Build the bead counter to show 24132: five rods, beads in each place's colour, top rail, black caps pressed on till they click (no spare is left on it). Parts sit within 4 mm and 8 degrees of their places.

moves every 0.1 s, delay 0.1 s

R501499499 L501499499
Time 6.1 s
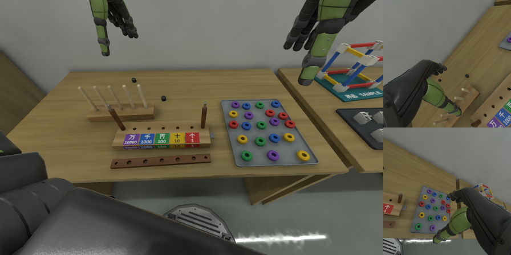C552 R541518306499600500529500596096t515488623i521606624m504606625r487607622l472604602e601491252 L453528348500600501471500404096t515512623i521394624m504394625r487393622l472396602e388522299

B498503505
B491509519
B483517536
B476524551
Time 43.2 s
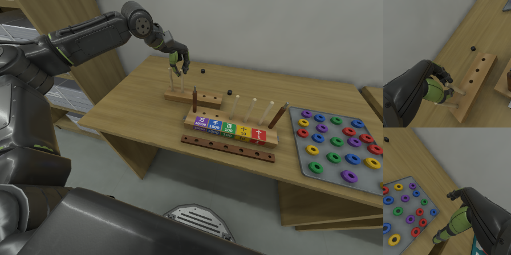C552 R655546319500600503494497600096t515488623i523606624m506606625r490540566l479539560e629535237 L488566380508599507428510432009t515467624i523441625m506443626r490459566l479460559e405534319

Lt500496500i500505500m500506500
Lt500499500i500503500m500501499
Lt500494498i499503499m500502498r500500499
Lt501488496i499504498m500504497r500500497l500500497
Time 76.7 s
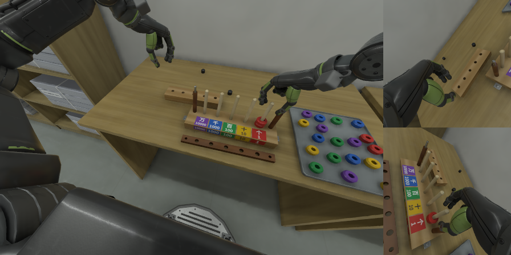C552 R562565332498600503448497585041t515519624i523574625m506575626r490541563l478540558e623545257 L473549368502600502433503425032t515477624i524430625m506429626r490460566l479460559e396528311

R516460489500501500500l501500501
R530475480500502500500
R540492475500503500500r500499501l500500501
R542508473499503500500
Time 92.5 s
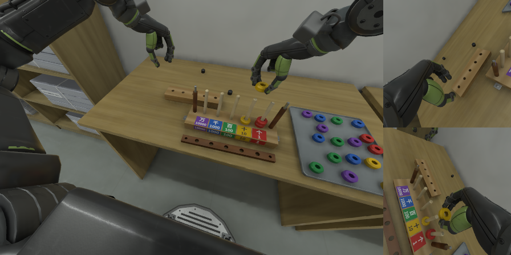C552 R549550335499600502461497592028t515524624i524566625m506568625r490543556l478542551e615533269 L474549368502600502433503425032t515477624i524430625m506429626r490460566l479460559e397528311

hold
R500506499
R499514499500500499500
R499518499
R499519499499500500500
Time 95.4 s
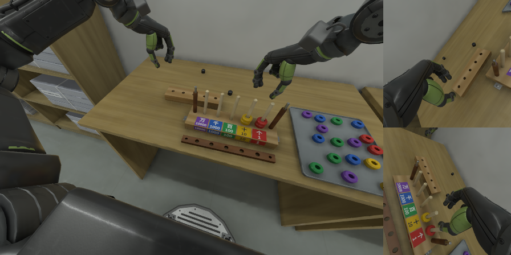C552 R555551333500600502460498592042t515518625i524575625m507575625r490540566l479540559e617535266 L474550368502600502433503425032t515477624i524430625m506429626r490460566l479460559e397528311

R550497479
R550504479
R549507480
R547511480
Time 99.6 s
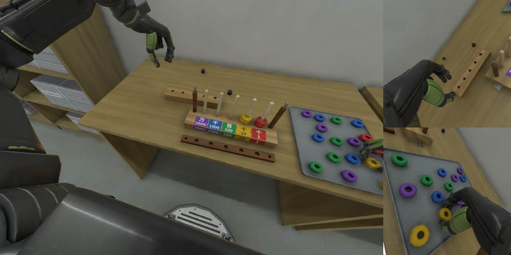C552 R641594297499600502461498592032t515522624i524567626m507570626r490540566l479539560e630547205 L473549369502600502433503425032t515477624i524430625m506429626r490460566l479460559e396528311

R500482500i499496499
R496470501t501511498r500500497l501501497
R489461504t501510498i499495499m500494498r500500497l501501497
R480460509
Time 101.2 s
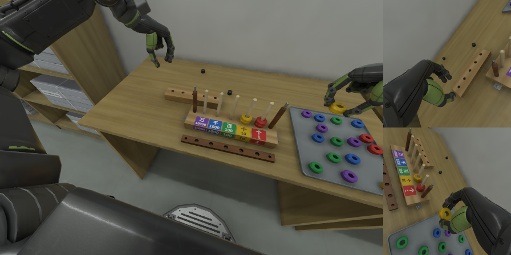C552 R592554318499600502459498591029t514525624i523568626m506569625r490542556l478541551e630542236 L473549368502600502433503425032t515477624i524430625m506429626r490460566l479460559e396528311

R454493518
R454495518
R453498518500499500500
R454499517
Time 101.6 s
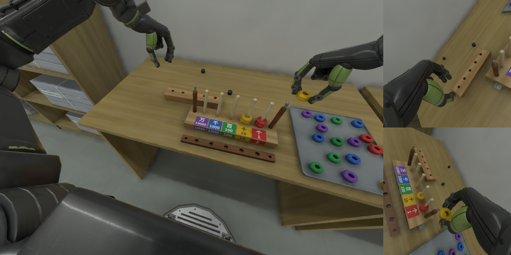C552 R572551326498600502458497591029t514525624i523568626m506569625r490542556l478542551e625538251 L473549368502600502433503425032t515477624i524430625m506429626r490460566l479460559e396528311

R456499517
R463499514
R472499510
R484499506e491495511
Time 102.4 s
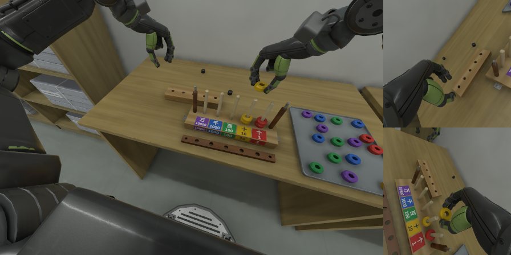C552 R549551335499600502458498591029t514525624i523568626m506569625r490542556l478542551e614534269 L473549368502600502433503425032t515477624i524430625m506429626r490460566l479460559e397528311

R500503498500500501500
R500511497499500502500
R500518497499500502500
R500520497499500502500
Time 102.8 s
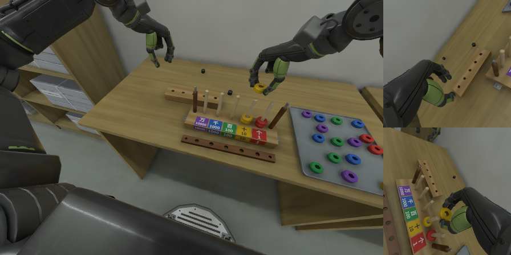C552 R549553335497600501458498591029t514525624i523568626m506569625r490542556l478542551e615535269 L473549368502600502433503425032t515477624i524430625m506429626r490460566l479460559e397528311

R500521497
R500523498
R500527499
R500533499
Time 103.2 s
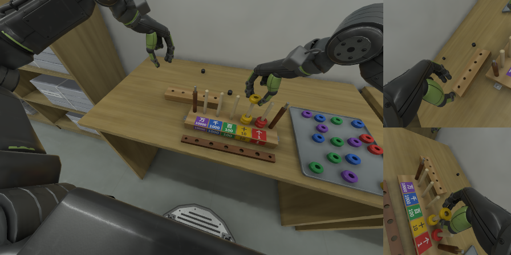C552 R548563335496600500458498591029t514525624i523568626m506569625r490542556l478542551e617541268 L473549368502600502433503425032t515477624i524430625m506429626r490460566l479460559e397528311

R500533498
R500527498e503509496
R501517499t500505499i500498499m500497499e502505497 Le501501501
R501507499t499500500i500499500m500499500
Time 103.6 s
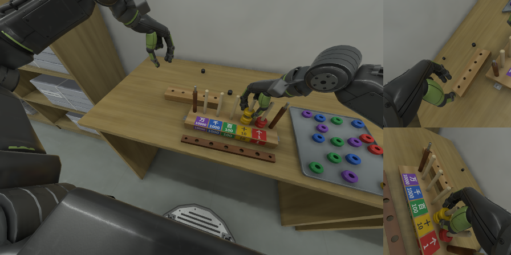C552 R548576335496600500458498591029t514525624i523568626m506569625r490542556l478542551e618547266 L473549368502600502433503425032t515477624i524430625m506429626r490460566l479460559e397528311

Rt500498500i500502500m500502500
Rt500496500i500505500m500504500
Rt501495500i500507500m500506500r500499502l500499501
Rm500504500r500498506l501497503
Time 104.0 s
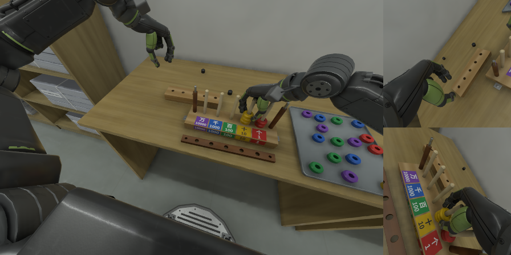C552 R549579335496600500458498591034t514522625i524570625m506572625r490542556l478542551e618548265 L473549368502600502433503425032t515477624i524430625m506429626r490460566l479460559e397528311

Rt501498500i500502500m500501500r500500505l501498505
Rr500500503
Rr500500502
R501499498r500500502l500500502
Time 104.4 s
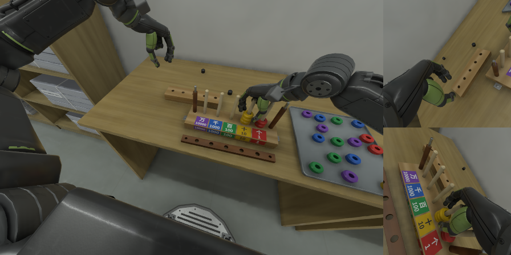C552 R549579335496600500458498591042t515518625i524575626m506575626r490541561l479539555e618548265 L473549368502600502433503425032t515477624i524430625m506429626r490460566l479460559e397528311

Rr500500502
Rr500500502l500500502
Rr500500502
Rl501500502
R501498499r500500501
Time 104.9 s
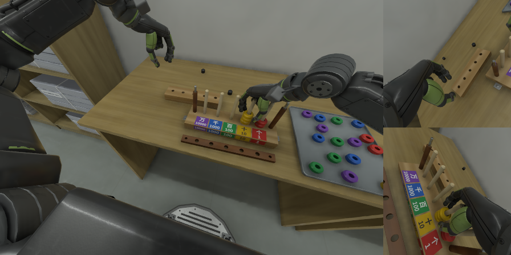C552 R549579335496600500458498591042t515518625i524575625m506575626r490541565l478539558e618548265 L473549368502600502433503425032t515477624i524430625m506429626r490460566l479460559e397528311

R501488499r500499501
R501475499
R500463499
R500454499
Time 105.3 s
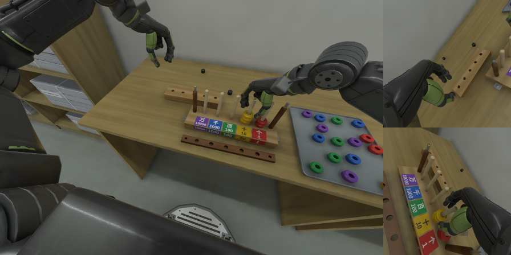C552 R549572334496600500458498591042t515518625i524575625m506575626r490540566l479539559e618546265 L473549368502600502433503425032t515477624i524430625m506429626r490460566l479460559e397528311

R504450498
R509453495
R524468488e508485485
R538484481
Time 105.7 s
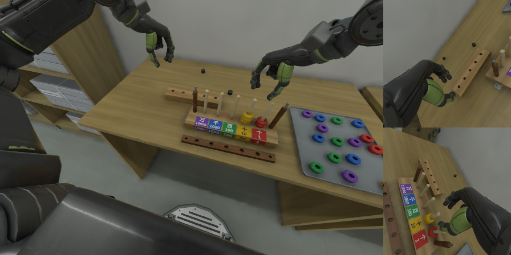C552 R552552333496600501457497590042t515518625i524575625m506575626r490540566l479539559e617537267 L474549368502600502433503425032t515477624i524430625m506429626r490460566l479460559e397528311

R546495477500501499500
R547500476
R545506476
R543512477500501499500
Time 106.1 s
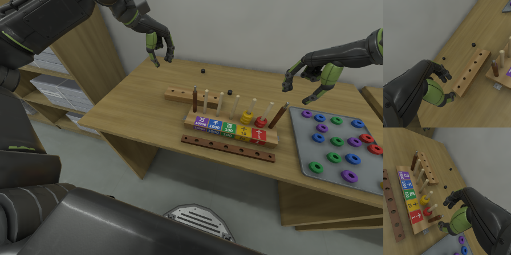C552 R571550324496600501458497591042t515518625i524575625m506575626r490540566l479539559e625538252 L473549368502600502433503425032t515477624i524430625m506429626r490460566l479460559e396528311

R542517478
R541521478
R539525479500500499500
R537528480
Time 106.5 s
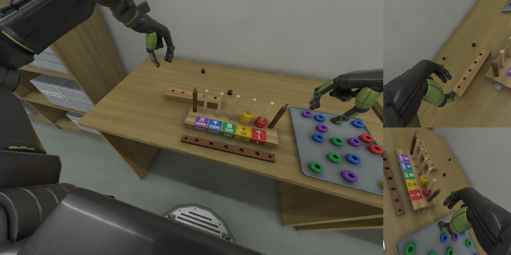C552 R590559314497600502459497591042t515518625i524575625m506575626r490540566l479539559e631543234 L473549368502600502433503425032t515477624i524430625m506429626r490460566l479460559e396528311

R535531481500501499500
R534532482501501499500
R532532482
R530530484
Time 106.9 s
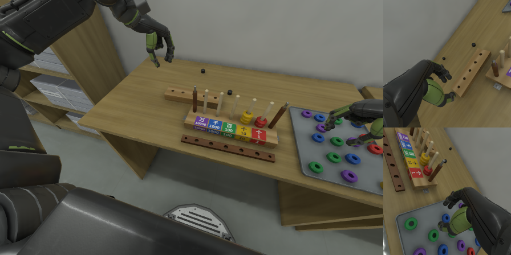C552 R605573306498600503460497592042t515518625i524575625m506575626r490540566l479539559e631547216 L473549369502600502433503425032t515477624i524430625m506429626r490460566l479460559e396528311

R524524487
R517516491500501499500
R508507495
hold
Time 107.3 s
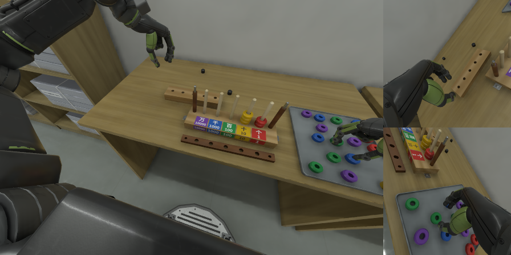C552 R615582302499600503461497592042t515518625i524575625m506575626r490540566l479539559e630546206 L473549369502600502433503425032t515477624i524430625m506429626r490460566l479460559e396528311

hold
R499499500
hold
R499499500
R498499500
hold
R499499500
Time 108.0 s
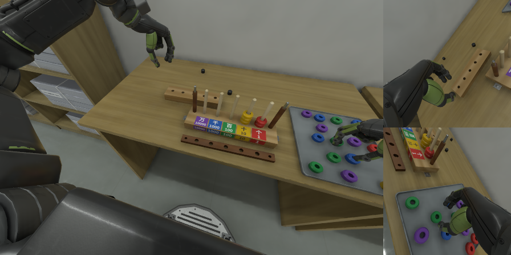C552 R615582302499600503461497592042t515518625i524575625m506575626r490540566l479539559e630546206 L473549369502600502433503425032t515477624i524430625m506429626r490460566l479460559e396528311

hold
hold
R499507499
R499515498
R499520498
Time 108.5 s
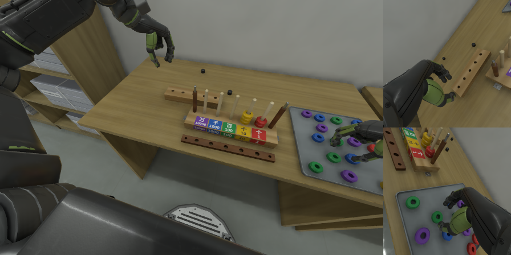C552 R615585302499600503461497592042t515518625i524575625m506575626r490540566l479539559e630546206 L473549369502600502433503425032t515477624i524430625m506429626r490460566l479460559e396528311

R499521499500499500500
R499518499
R500512499t500506500i500495500m500495500
R500505499
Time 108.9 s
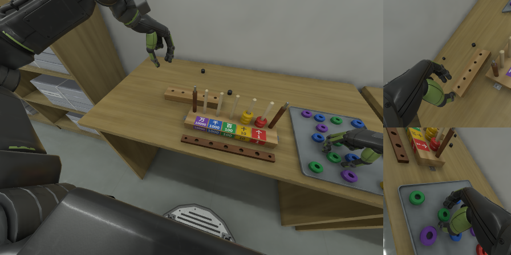C552 R614593301499600502460497592041t515518625i524575625m506575626r490540566l479539559e630547205 L473549369502600502433503425032t515477624i524430625m506429626r490460566l479460559e396528311

Rt500505500i500495500m500494500
Rt500505500i500495500m500494500
Rt500500499i500495500m500499500
Ri500494500
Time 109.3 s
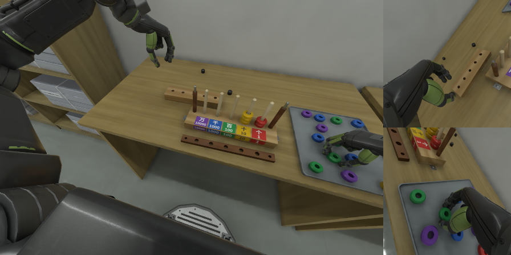C552 R615594301499600502460497592030t515523625i524568626m506569626r490540566l479539559e630547205 L473549369502600502433503425032t515477624i524430625m506429626r490460566l479460559e396528311

Rt500507498i500498499m500496498
R499497500t501514498i499497499m500493498r500500497l500500498
R499487500t501510499i499499499m500496499l501500497
R499476500t501509499i499497499m500495499r500500497
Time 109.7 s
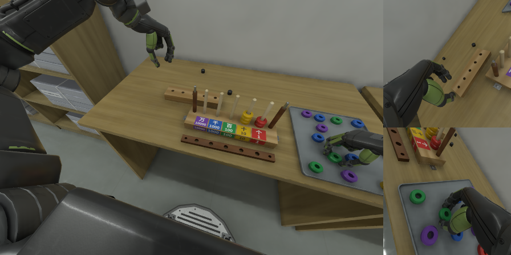C552 R614593301499600502460497592029t515524624i524567626m506568626r490540564l479539558e630547205 L473549369502600502433503425032t515477624i524430625m506429626r490460566l479460559e396528311

R495464502t501510498i499495499m500494498r500500497l501501497
R489457506t501511498m500493498
R479457510r500500497l500500498
R472460514500501500500t501512498r500501497l500500498e504497526 Le500500500
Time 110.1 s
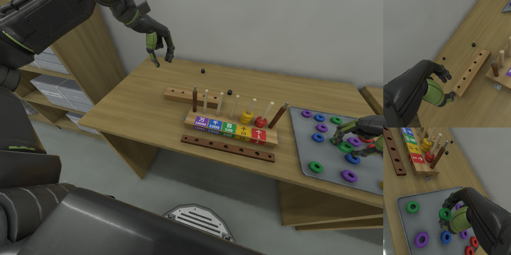C552 R611578303499600503460497592029t515524624i523567626m506568626r490540561l479540555e630546208 L473549369502600502433503425032t515477624i524430625m506429626r490460566l479460559e396528312

R468463516l500500498
R466464516t501512497r500501497l500501498
R464468517i500495498
R462471518t501513497i500494498r500501498l500501499
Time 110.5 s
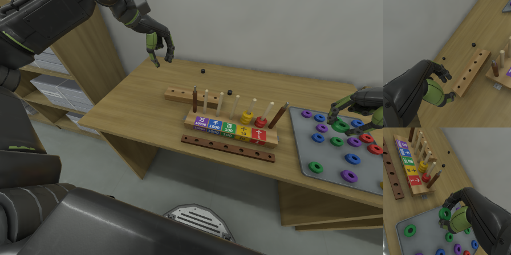C552 R597562310499600502461497592028t515524624i523567626m506568626r490541557l479540552e632545221 L473549369502600502433503425032t515477624i524430625m506429626r490460566l479460559e396528311

R459476519m500493497l500501499
R457481520r500502499
R455486520m499492497e489489542
R455490520t501514497e487487539
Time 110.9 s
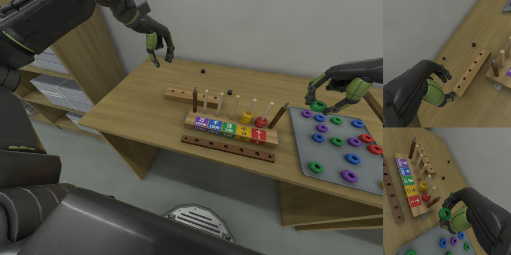C552 R579553319499600502461498592028t515524624i524567625m507568625r490543556l478541551e629542240 L473549368502600502433503425032t515477624i524430625m506429626r490460566l479460559e396528311

R455493520
R454496521
R454498521501500501500t502515497
R455499520i499494499
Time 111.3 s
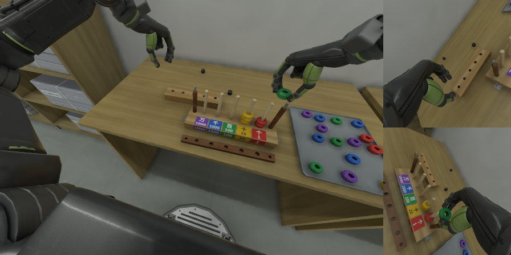C552 R559551328499600502461498592028t515525624i524567625m506568625r490543556l478541551e622537258 L473549368502600502433503425032t515477624i524430625m506429626r490460566l479460559e397528311

R456499520
R459499518
R468499514e478493523
R478499509e484494515
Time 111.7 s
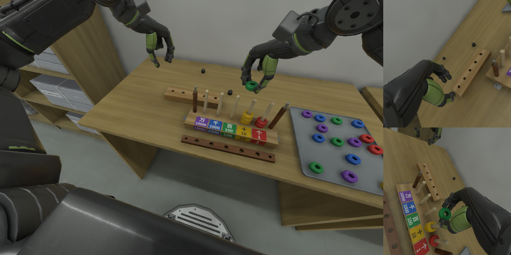C552 R541551337499600502461498592028t516525625i524567625m506568625r490543556l478541551e611534274 L474550368502600502433503425032t515477624i524430625m506429626r490460566l479460559e397528311

R490499504e492497507
R498499500
hold
hold
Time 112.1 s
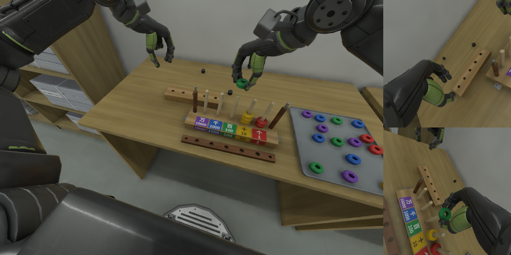C552 R536551339499600502461497592028t516525625i524567625m506568625r490543556l478541551e606532278 L474549368502600502433503425032t515477624i524430625m506429626r490460566l479460559e397528311

Rt500515496i499493498
hold
R501499498
R502499498
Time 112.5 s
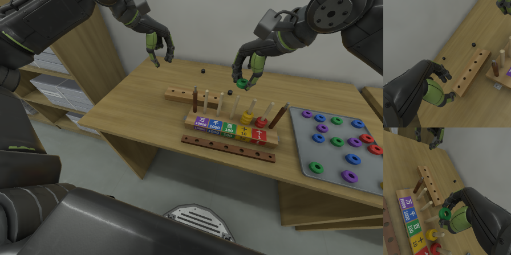C552 R537551339499600503461497592028t515525625i524567625m506568625r490543556l478541551e606532278 L474549368502600502433503425032t515477624i524430625m506429626r490460566l479460559e397528311

R502499498
hold
hold
R500507499
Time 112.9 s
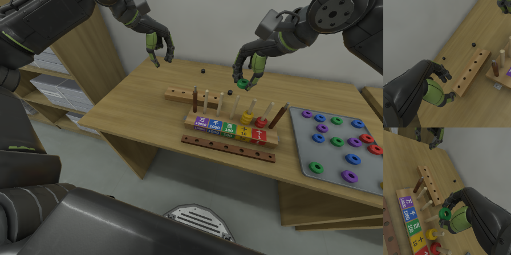C552 R537551339499600503461497592028t515525624i524567625m506568625r490543556l478541551e607532277 L473549368502600502433503425032t515477624i524430625m506429626r490460566l479460559e397528311

R500514499499500499500
R500518499
R499519499499500500500
R500519499
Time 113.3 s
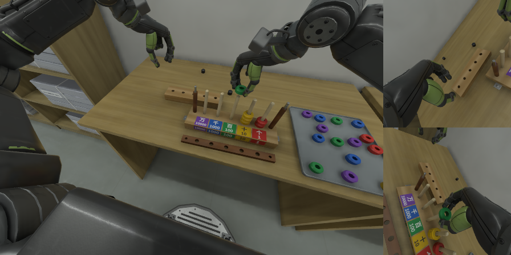C552 R537557339500600501461499592028t515525624i524567625m506568625r490543556l478541551e607535278 L473549368502600502433503425032t515477624i524430625m506429626r490460566l479460559e397528311

R501520499
R500525498
R500531498
R501533498
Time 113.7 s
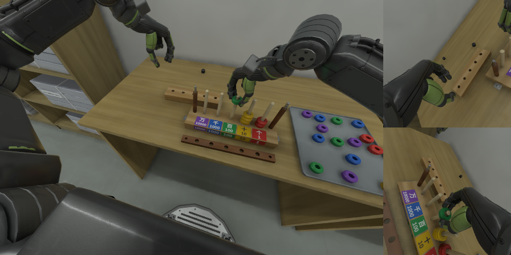C552 R536568339500600501461499592028t515525624i524567625m506568625r490543556l478541551e608540277 L473549368502600502433503425032t515477624i524430625m506429626r490460566l479460559e397528311

R501532499e505514496
R500527499
R500520498t501511497i499495498m500494498
R501511498t500504499i500498499m500498499
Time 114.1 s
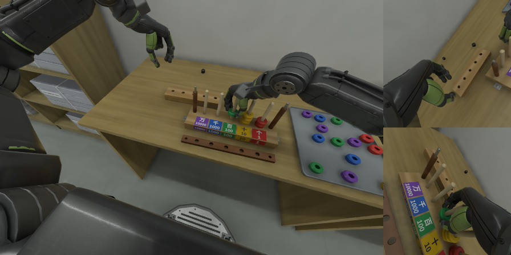C552 R536581339500600501461499592028t515525624i524567625m506568625r490543556l478541551e610547276 L473549368502600502433503425032t515477624i524430625m506429626r490460566l479460559e397528311

R501503499t500499500i500501500m500501500
Rt500497500i500503500m500503500
Rt500496500i500505500m500505500
Rt500495500i500507500m500506500r500498504l500500503
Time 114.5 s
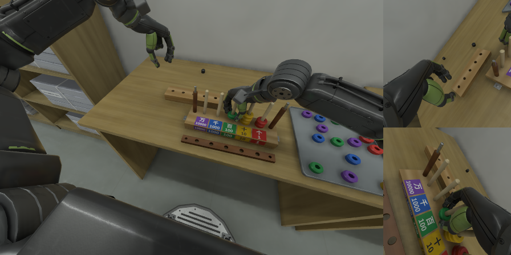C552 R537583339500600501461499592033t515522624i524569625m506571625r490543556l478541551e610549276 L473550368502600502433503425032t515477624i524430625m506429626r490460566l479460559e397528311

Rt500497500m500503500r500499503l500499503
Ri500502500r500498506l501498506
R500498499r500500504
R500488499r500500504l500500503
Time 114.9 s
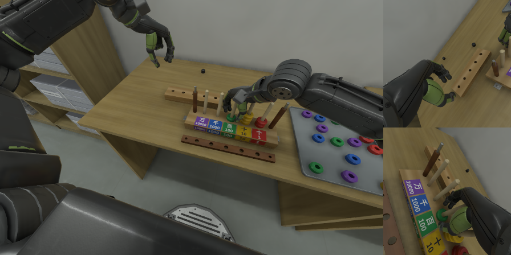C552 R537583339500600501461499592042t515518624i524575625m506575625r490541561l479540556e610549276 L473550368502600502433503425032t515477624i524430625m506429626r490460566l479460559e397529311

R501475499r500500502l500500502
R501461500r500500502
R501451499
R502446499r500499502l500500501
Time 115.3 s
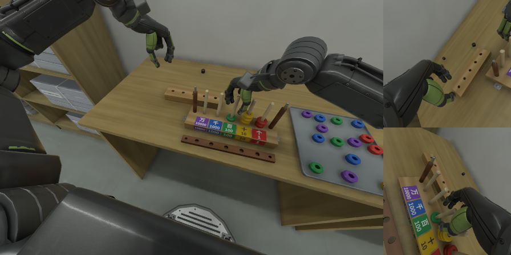C552 R537571339499600501461499592042t515518624i524575625m506575625r490541564l478539559e609544276 L473550368502600502433503425032t515477624i524430625m506429626r490460566l479460559e397529311

R505447499
R520460495e506480490
R537475490
R550490487
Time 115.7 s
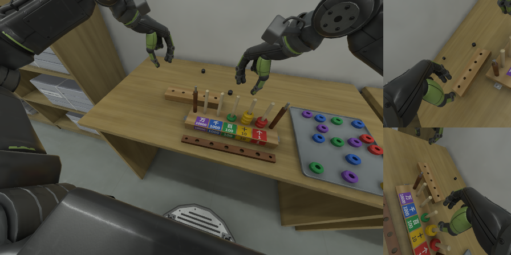C552 R543551338500600501461499592042t515518624i524575625m506575625r490540566l478539559e609533276 L474550368502600502433503425032t515477624i524430625m506429626r490460566l479460559e397528311

R553501487
R552511487
R550516487
R548521487
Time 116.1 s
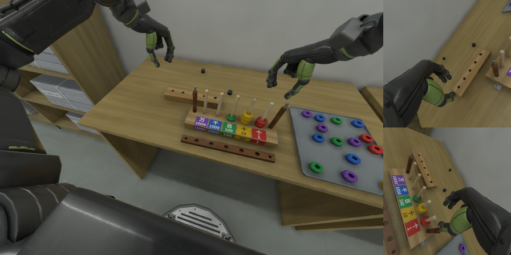C552 R565553332499600501461499592042t515518624i524575625m506575625r490540566l478539559e620537262 L473549368502600502433503425032t515477624i524430625m506429626r490460566l479460559e396528311

R547523488501500500500e518513461
R546526488
R545528488
R544528488
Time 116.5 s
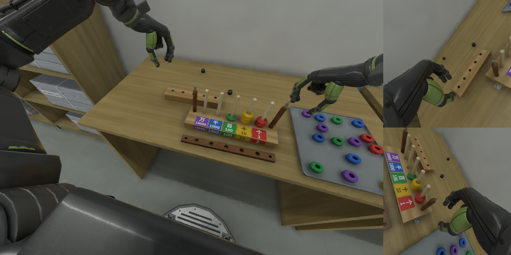C552 R585564327499600502461497592042t515518624i524575625m506575625r490540566l478539559e628544245 L473549368502600502433503425032t515477624i524430625m506429626r490460566l479460559e396528311

R544528488
R543528489
R541527489
R533521491
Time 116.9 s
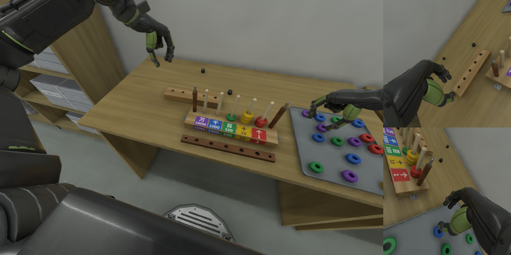C552 R604577323499600502461497592042t515518624i524575625m506575625r490540566l478539559e631549231 L473549368502600502433503425032t515477624i524430625m506429626r490460566l479460559e396528311

R523514493
R512507496
hold
hold
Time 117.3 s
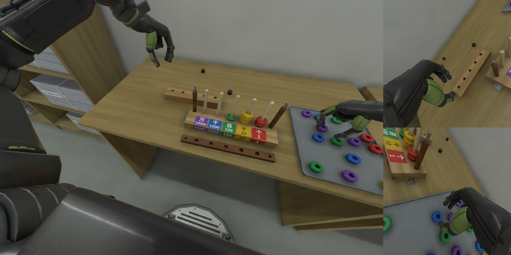C552 R613582321499600502461497592042t515518624i524575625m506575625r490540566l478539559e631550226 L473549369502600502433503425032t515477624i524430625m506429626r490460566l479460559e396528311

hold
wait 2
R498498500
hold
hold
